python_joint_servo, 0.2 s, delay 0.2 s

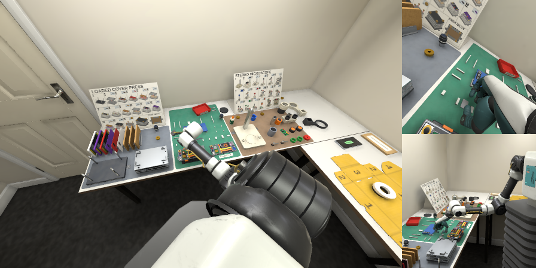R joints 8 20 87 6 -63 37, 488 -388 807, 3 13 -99, 84 -54 -5, 11, tips 18 29 106, 17 66 108, 7 43 74, -10 40 66, -21 39 60. Torso joints 405. Base. Head -47 49. Camera 50 -61 1504, 45 -48 -76, -73 -69 1
arm.servo_j([0.144, 0.342, 1.522, 0.098, -1.096, 0.643])
arm.gripper.move(0.011)
arm.move_thumb(0.018, 0.029, 0.106)
arm.move_index(0.017, 0.066, 0.108)
arm.move_middle(0.007, 0.043, 0.074)
arm.move_ring(-0.010, 0.040, 0.066)
arm.move_little(-0.021, 0.039, 0.060)
torso.move(0.405)
base.move(0.000, 0.000, 0.000)
head.move(-0.812, 0.850)

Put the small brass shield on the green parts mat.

arm.servo_j([-0.047, 0.234, 1.839, -0.068, -1.181, 0.716])
arm.move_middle(0.007, 0.043, 0.073)
